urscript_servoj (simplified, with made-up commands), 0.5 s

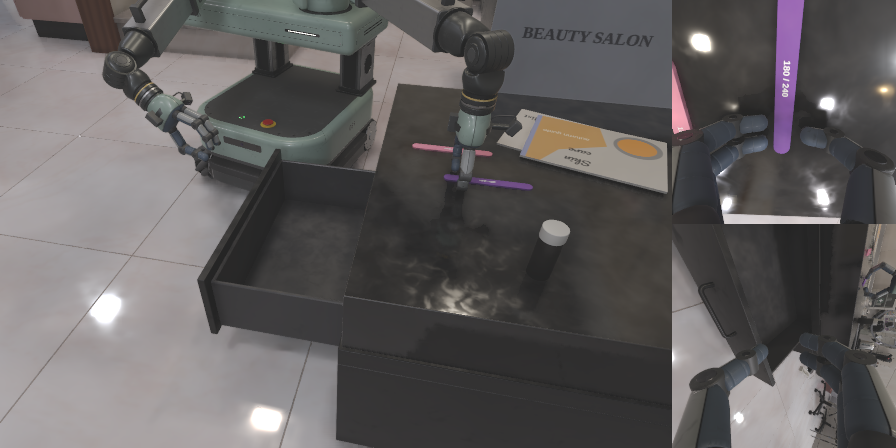R joints -13 75 174 56 -73 -96, 601 156 411, -3 81 -59, -3 59 81, 35, tips 0 -27 146, 12 25 146, -12 25 146. L joints 49 88 277 0 -88 146, 505 697 439, 0 0 -100, 97 26 0, 31, tips 0 25 130, 12 -24 130, -12 -24 130. Torso joints 200. Camera 1281 804 944, -69 -33 -64, -44 90 1
right: servoj([-0.2270, 1.3084, 0.174, 0.9810, -1.2668, -1.6811])
right: rq_move(185)
right: set_thumb([0.000, -0.027, 0.146])
right: set_index([0.012, 0.025, 0.146])
right: set_middle([-0.012, 0.025, 0.146])
left: servoj([0.8588, 1.5348, 0.277, -0.0007, -1.5367, 2.5412])
left: rq_move(191)
left: set_thumb([0.000, 0.025, 0.130])
left: set_index([0.012, -0.024, 0.130])
left: set_middle([-0.012, -0.024, 0.130])
set_torso([0.200])

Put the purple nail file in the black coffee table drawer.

right: rq_move(184)
right: set_index([0.012, 0.025, 0.147])
right: set_middle([-0.012, 0.025, 0.147])
left: servoj([0.8595, 1.5267, 0.276, -0.0003, -1.5272, 2.5424])
left: rq_move(209)
left: set_thumb([0.000, 0.021, 0.129])
left: set_index([0.012, -0.018, 0.130])
left: set_middle([-0.012, -0.019, 0.130])
